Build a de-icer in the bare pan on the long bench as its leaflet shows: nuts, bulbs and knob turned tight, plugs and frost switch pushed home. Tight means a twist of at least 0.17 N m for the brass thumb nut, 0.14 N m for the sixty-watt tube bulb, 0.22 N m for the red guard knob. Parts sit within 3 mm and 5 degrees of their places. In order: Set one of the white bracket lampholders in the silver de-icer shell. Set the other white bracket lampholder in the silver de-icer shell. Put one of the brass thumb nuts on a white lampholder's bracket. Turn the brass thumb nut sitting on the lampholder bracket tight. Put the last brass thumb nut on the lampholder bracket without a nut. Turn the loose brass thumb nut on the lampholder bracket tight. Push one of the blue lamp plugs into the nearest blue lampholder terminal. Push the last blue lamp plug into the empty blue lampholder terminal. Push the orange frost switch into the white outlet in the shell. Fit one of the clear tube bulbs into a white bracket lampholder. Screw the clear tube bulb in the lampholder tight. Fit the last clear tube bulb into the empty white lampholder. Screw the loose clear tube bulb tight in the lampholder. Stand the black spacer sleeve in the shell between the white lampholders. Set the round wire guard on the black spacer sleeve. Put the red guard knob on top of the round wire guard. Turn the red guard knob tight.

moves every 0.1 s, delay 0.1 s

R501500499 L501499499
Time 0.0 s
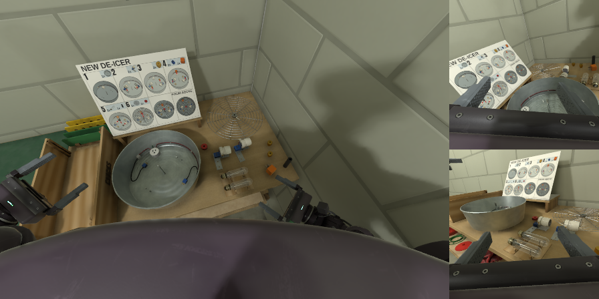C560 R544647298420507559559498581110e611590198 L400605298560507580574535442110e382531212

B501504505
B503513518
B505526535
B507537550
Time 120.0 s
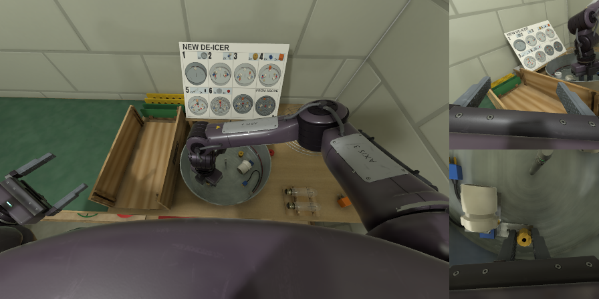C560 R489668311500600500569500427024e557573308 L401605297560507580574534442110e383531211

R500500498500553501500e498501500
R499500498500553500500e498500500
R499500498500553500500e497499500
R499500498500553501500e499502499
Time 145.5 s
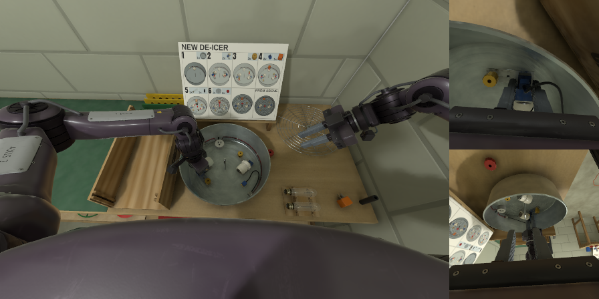C560 R564611325429571502497500400028e635550250 L478657322500600501432499574026e411560304

L512460494499500500500e510460509
L522470493e520469511
L532480491499500499500e531476513
L541489488498500499500e538480514
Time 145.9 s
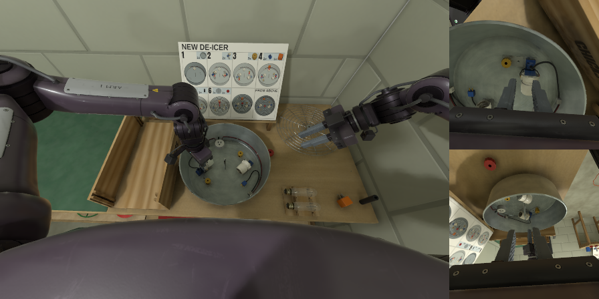C560 R565611325429571502497500400028e635550250 L485641320500600500432500574026e419544309

L546496487e544490514
L547499485499501499500e544501512
L548500485499501498503
L543505486499500499500
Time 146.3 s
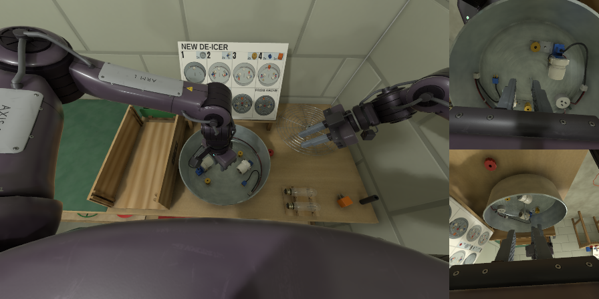C560 R564612325429570502497500400028e634550250 L506640314501600498433503574026e438544314

L537508488
L528513492500500499500
L520519494
L510525496500500499500
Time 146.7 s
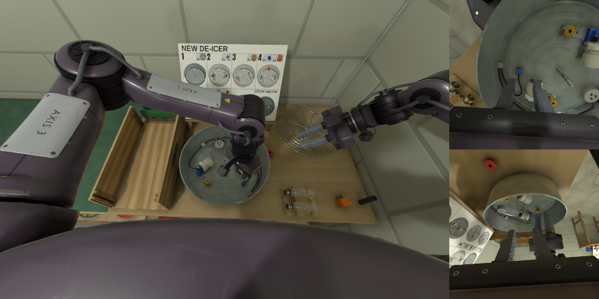C560 R564613325429571502497500400028e634550250 L521646310502600497433504574029e452550315

L503528497e509515499
L500526498500500499500e506513499
L499522499e505512499
L499515499500500499500
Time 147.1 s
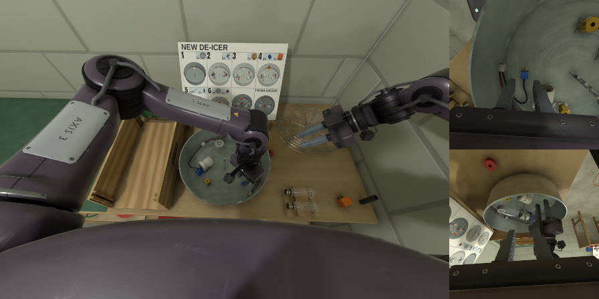C560 R564611325429571502497500400028e634550250 L523656309503600496433505574029e455555314

L499509499
hold
L499500499
hold
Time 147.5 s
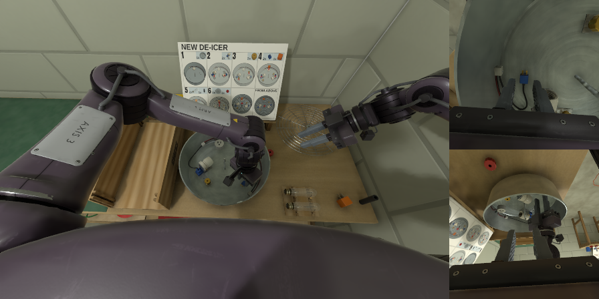C560 R564611325429571502497500400028e634550250 L523660309503600496433505574029e455557314

hold
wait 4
L497512497500499500500
L495524494500498500500
L497523495
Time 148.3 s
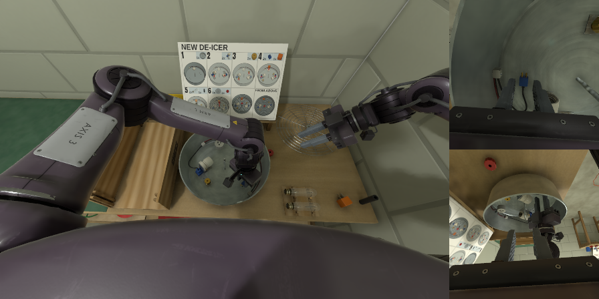C560 R564611325429571502497500400028e634550250 L522665308503600496432505573029e455560314

L498515498
L499507499
hold
hold
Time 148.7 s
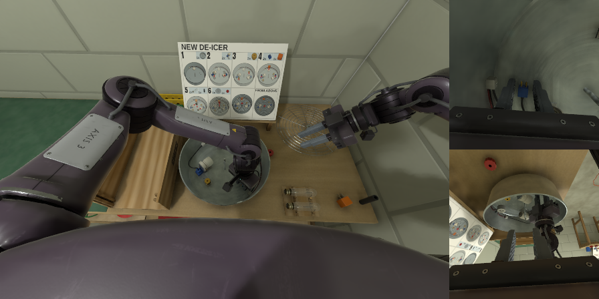C560 R564611325429571502497500400028e634550250 L522670308503600496431505573029e456563313

hold
L499500499500500500471
hold
hold
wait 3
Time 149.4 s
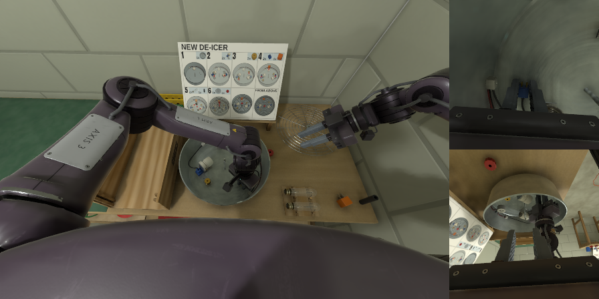C560 R564611325429571502497500400028e634550250 L522670308503600496432505573016e456563313

hold
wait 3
L499477499500503496500
R496500498 L500457500501508492500e475474505
R479506495501499500500 L498458505502513487500e465473503
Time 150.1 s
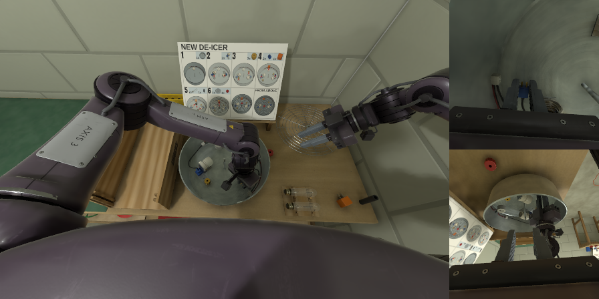C560 R563612325429570502497500400028e634550250 L522661308509600497436508577016e450558314

R462514493 L497467508503518482500e454480500
R454517492502499499500e498508516 L495473512505521478500
R454517492 L494476514507523476500
R457516493502500500500 L495478515510523475500
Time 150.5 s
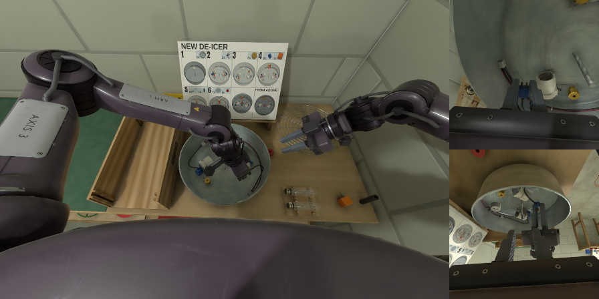C560 R546619322430571502499502400028e633552256 L521648314538592496467517593016e427550312

R461518493 L495482514512522475500
R466518494501499500500 L495484513512518478500
R472518497 L495486510511514482500
R479516499 L496490506509510487500
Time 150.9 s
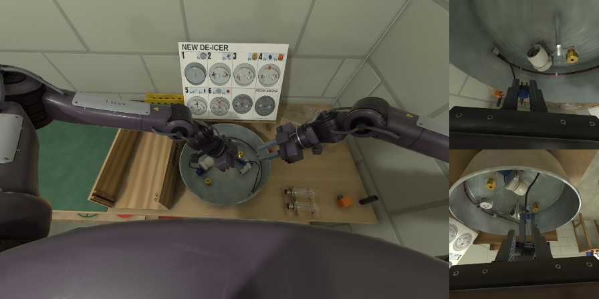C560 R531627320430571503500503400028e630556266 L520641319565576496499505600016e410552304

R485513499 L498494504506505492500
R491509499 L499497501502502496500
R495505499
hold
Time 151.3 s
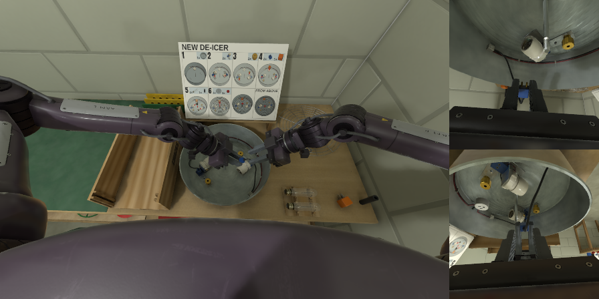C560 R526632320430571503499503400028e628558269 L519640320571571496505500600016e407553302

hold
R499499499
hold
R498500499
R493505499
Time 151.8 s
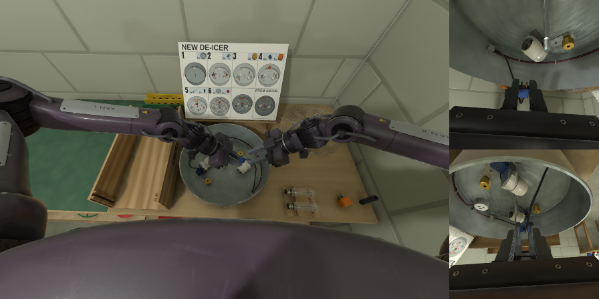C560 R526632320430571503499503400028e628559270 L519640320570571497504500600016e407553302

R487511499
R486512499e492503514
R490509499e494502510
R495504499
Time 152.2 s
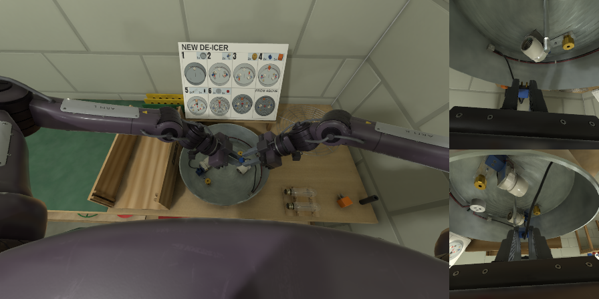C560 R521637320429571503499503400028e625560274 L519640320570571497504500600016e407554302

hold
L500499499
R499499499500500500472
R499499499
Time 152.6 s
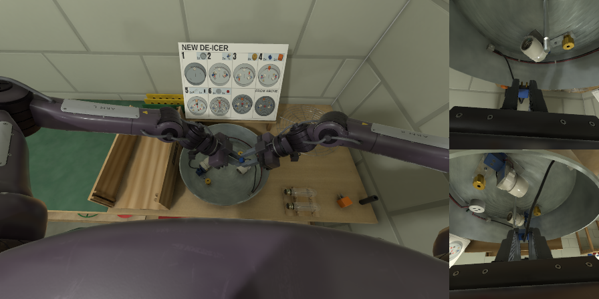C560 R520637320429571503499503400028e625561274 L519640321570571497504500600016e407554302

hold
hold
hold
hold
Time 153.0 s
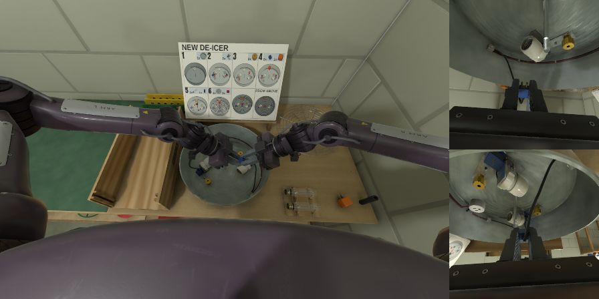C560 R520637320430571503499503400016e625561274 L519640320570571497504500600016e407554302

hold
hold
R499500498501500500500 L499499499500500500512
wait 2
R500499499
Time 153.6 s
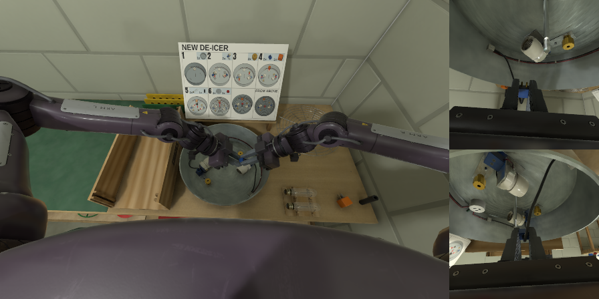C560 R520637320429571503499503400016e625561274 L519640320570571497505500600016e407554302

hold
L499500499
L492493499
L480480499
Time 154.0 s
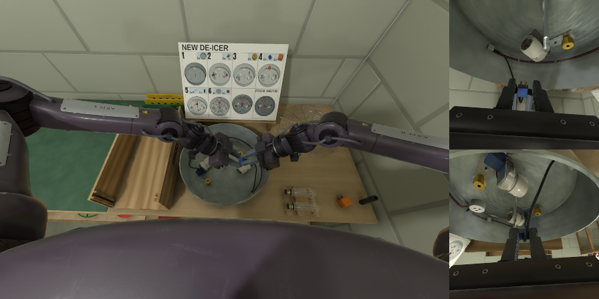C560 R520637320429571503499504400016e625561274 L519640321570571497504500600028e405553301

L471472500503502500500
L467473500508506500500e475480478
R502503501503496494500 L466478500515512501500e479479478
R508510507508489483500 L467484501523519502500
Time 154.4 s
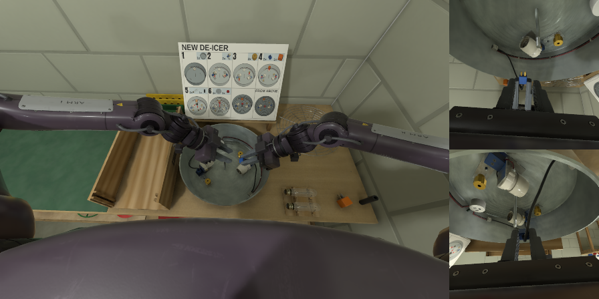C560 R521637320430572503500504400016e625560275 L506628321570571499511491599028e394544291

R512514512512483476500 L467489502528525502500
R513514513511480474500 L465492502531527503500e479499472
R513514512509479474500 L464491502533528504500e479502469
R513514511508479475500 L465491501533529506500e480506469
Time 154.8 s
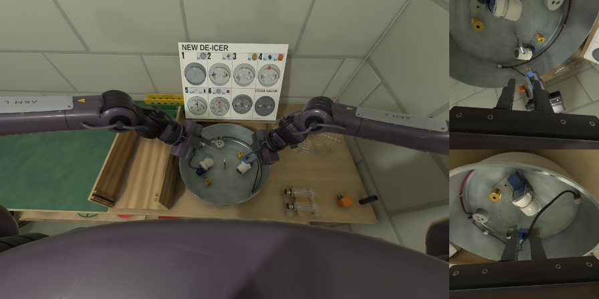C560 R526643326458591501530515406016e614556290 L491623322568573505546452575028e384542277

R513513510506479476500 L466491500533529507500
R513514509503480478500e457488532 L466491501533529507500
R510516507502485482500 L466491502532530508500
R506516504501490488500 L467491502532530509500
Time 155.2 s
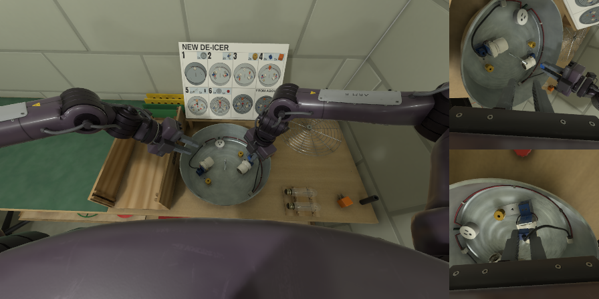C560 R531650330491600500561506421016e598551303 L475619324564576514574434517028e378545262

R504515501500494494500 L467491501532530510500
R503510499500497497500 L467491501531529511500
R502506498 L467490502530529511500
L467490502530530512500
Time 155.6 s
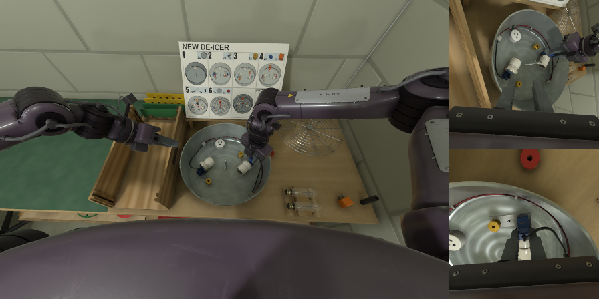C560 R533656331500600500567500426016e593553305 L460615324560577522576454454028e375551246

L470492502527528512500
L474493501523523511500
L481494501518517509500
L489496500511512506500
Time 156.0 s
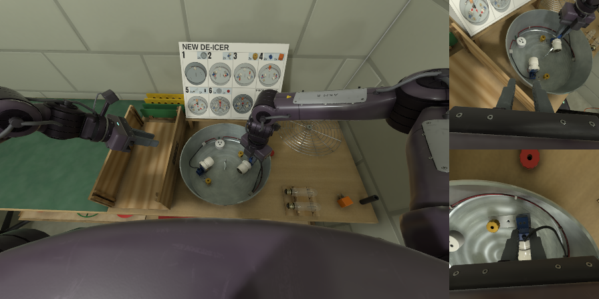C560 R533656331500600500567500426016e593553305 L447612326557576529555491417028e375555237

L495498499506507503500
L499499499
hold
R501499499 L501499499
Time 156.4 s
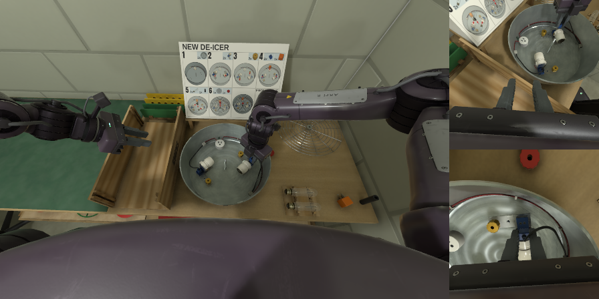C560 R533656331500600500567500426016e593553305 L444611326557576531547500412028e375555235

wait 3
R503499499 L503499498
hold
R502500499
hold
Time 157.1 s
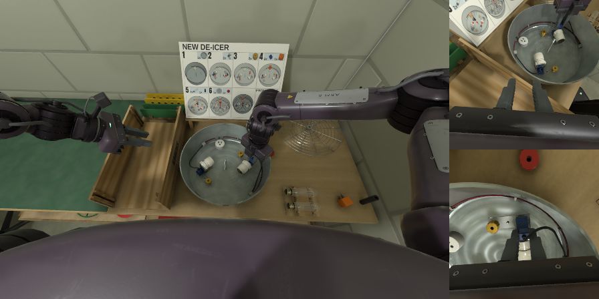C560 R533656331500600500567500426016e593553305 L445611326557576531547500412028e374555236

L501499499
hold
R500507501
R499515502500499500500
R500513502
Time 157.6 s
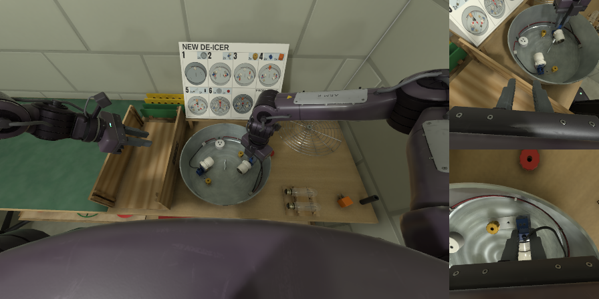C560 R533658332500600500568500426016e592555305 L445611326557576531547500412028e374555236

R500505501501499500500
hold
R501499498
hold
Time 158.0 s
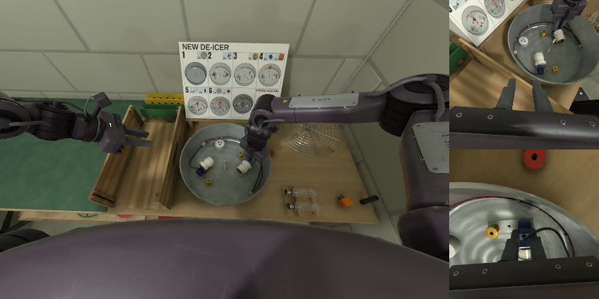C560 R533661332500600500568500427016e592555305 L445611326557576530547500412028e375555236

hold
hold
hold
R502502499
R502505499
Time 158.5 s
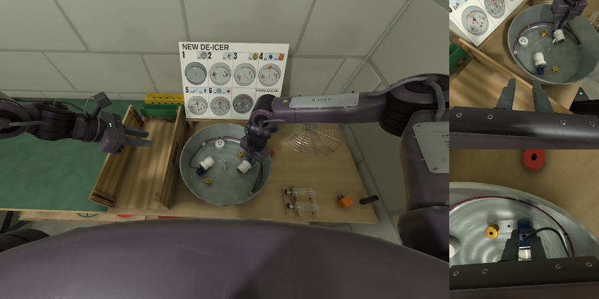C560 R533661332500600500568500427016e592556305 L445611326557576530547500412028e375555236

R501505498
R501503498
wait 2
R501504498
R501506498
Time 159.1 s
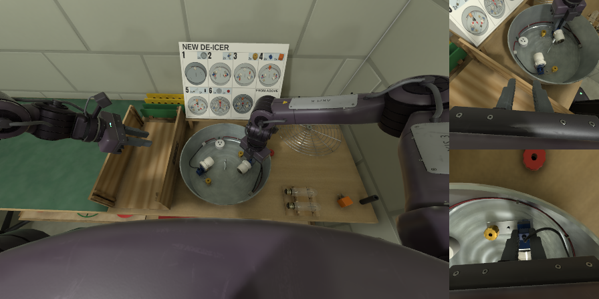C560 R533662333500600501568500427016e591556306 L445611326557576530547500412028e375555236

R501508498
R501510498
R501510498
R501510498
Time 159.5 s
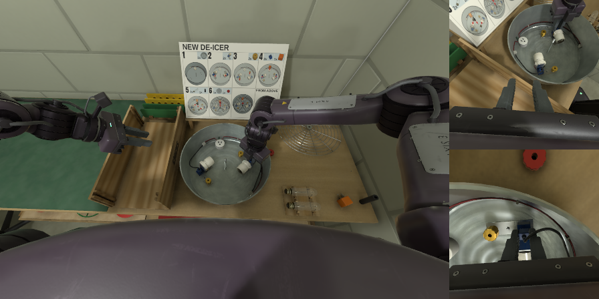C560 R533664333500600501569500427016e591557306 L445611326557576531547500412028e375555236

R501508498
hold
hold
hold
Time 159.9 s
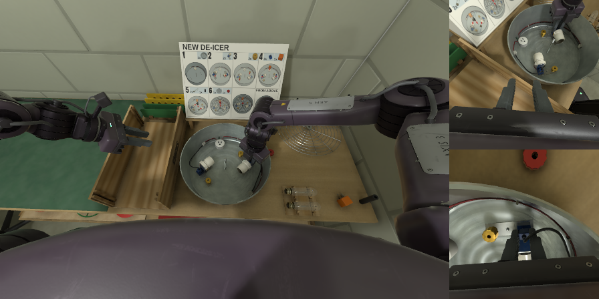C560 R533664333501600501569500427016e591557307 L445611326557576531547500412028e374555237

R501506498
R501503498
R501500498
R501498498
hold
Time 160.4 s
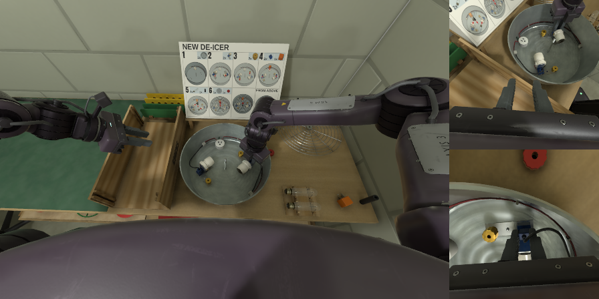C560 R533664332500600500569500427016e591557305 L445611326557576530547500412028e375555236

hold
hold
R501497498
hold
